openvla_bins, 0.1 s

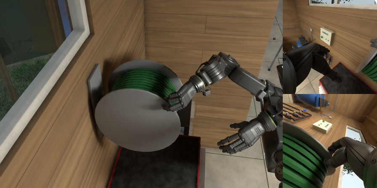R 87 36 1029, -89 24 40, -17 63 -76, 16, tips 13 25 104, 20 53 105, 6 53 105, -8 33 55, -18 33 50. L 281 135 944, -58 27 77, 57 -54 62, 81, tips 13 10 103, 18 -89 104, 3 -89 105, -11 -90 102, -24 -88 86. Camera 2278, -4 -77 -64

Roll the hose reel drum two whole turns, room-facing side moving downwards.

122 125 127 127 133 124 29 128 129 129 128 125 128 128 126 128 128 128 128 128 128 128 127 128 128 128 128 128 255 128 128 128 128 128 128 128 128 128 128 128 128 128 128 128
